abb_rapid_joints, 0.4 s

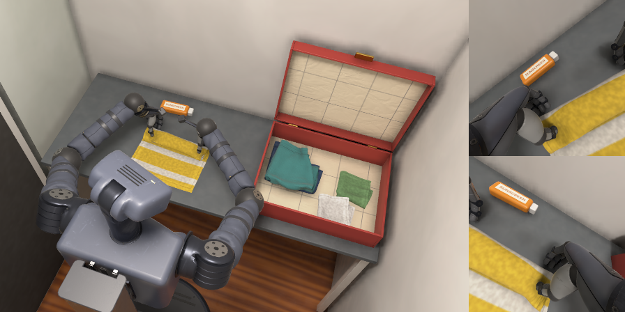R joints 60 8 -62 69 39 -80 56, 625 9 22, -24 13 -96, 97 -4 -24, 38, tips 15 20 125, 21 74 125, 4 74 125, -13 74 122, -27 76 109. L joints 50 31 -42 76 47 -79 28, 635 216 22, -25 -11 -96, -97 4 25, 38, tips 15 -20 124, 21 -73 125, 4 -74 125, -12 -74 122, -27 -76 110. Torso joints 654. Base. Camera -316 -331 1484, 54 12 -83, 31 -95 7
T_ROB_R: MoveAbsJ [60.2,8.2,-61.6,68.9,38.9,-80.0,56.3], vmax, fine, tool0;
T_ROB_R: g_MoveTo 38.5;
T_ROB_R: Set_thumb [14.9,20.2,124.5];
T_ROB_R: Set_index [21.2,73.7,124.9];
T_ROB_R: Set_middle [3.8,73.7,125.1];
T_ROB_R: Set_ring [-12.5,74.3,121.9];
T_ROB_R: Set_little [-27.4,76.0,109.4];
T_ROB_L: MoveAbsJ [50.5,30.6,-42.4,76.3,46.5,-79.3,27.7], vmax, fine, tool0;
T_ROB_L: g_MoveTo 38.2;
T_ROB_L: Set_thumb [14.9,-20.2,124.5];
T_ROB_L: Set_index [21.0,-73.1,125.1];
T_ROB_L: Set_middle [3.9,-73.6,125.2];
T_ROB_L: Set_ring [-12.1,-74.3,122.1];
T_ROB_L: Set_little [-27.5,-76.2,109.6];
Set_torso [653.7];
Set_base [0.0,0.0,0.0];

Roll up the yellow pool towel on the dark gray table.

T_ROB_R: MoveAbsJ [59.9,8.1,-61.8,69.1,38.9,-80.7,56.5], vmax, fine, tool0;
T_ROB_R: g_MoveTo 22.7;
T_ROB_R: Set_thumb [14.9,27.5,123.9];
T_ROB_R: Set_index [21.2,63.7,124.9];
T_ROB_R: Set_middle [3.8,63.7,125.1];
T_ROB_R: Set_ring [-12.5,68.3,121.9];
T_ROB_R: Set_little [-27.4,66.0,109.4];
T_ROB_L: MoveAbsJ [50.5,30.5,-42.4,75.7,47.4,-79.8,26.8], vmax, fine, tool0;
T_ROB_L: g_MoveTo 26.7;
T_ROB_L: Set_thumb [14.8,-25.3,124.5];
T_ROB_L: Set_index [21.0,-64.1,125.1];
T_ROB_L: Set_middle [3.9,-68.6,125.2];
T_ROB_L: Set_ring [-12.1,-68.3,121.1];
T_ROB_L: Set_little [-27.5,-66.2,109.6];
